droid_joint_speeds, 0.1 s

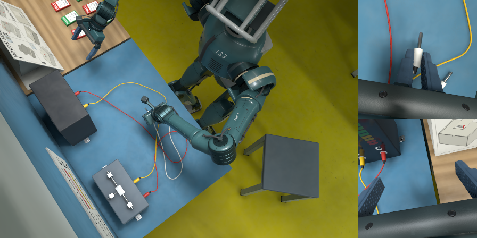R joints 111 61 -122 104 -114 38 45, 585 -294 986, 68 15 -72, 21 -98 0, 110. L joints 112 35 -133 116 -82 31 -7, 413 76 893, 10 -41 -91, -97 -23 0, 12. Torso joints 387. Base. Camera 613 500 2227, -22 -25 -94, -90 41 10

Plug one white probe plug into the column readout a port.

[0.00, 0.00, 0.00, 0.01, 0.00, 0.00, 0.00, 0.00, -0.23, -0.22, 0.41, -0.13, -0.94, 0.35, 1.89, 1.00, -0.001, 0.000, 0.000, 0.00]
